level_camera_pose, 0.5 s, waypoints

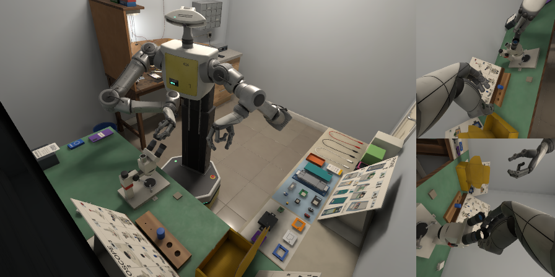R -200 686 864, -61 49 -63, 61 -22 -76, 24, tips 15 30 134, 26 71 135, 6 71 135, -11 46 60. L 89 584 688, -1 94 -35, 97 10 22, 38, tips 14 -23 134, 26 -77 135, 7 -77 135, -11 -43 71. Base. Camera 956, 4 62 78, 100 -7 0
R450672466439549437561478424024t500500500i500500500m500500500r500500500 L522646422499594465597510522038t500500500i500500500m500500500r500500500 B500500500

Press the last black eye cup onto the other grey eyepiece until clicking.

R449674465440552439560479423010t500532487i497482494m500483493 Li500499500r500500499
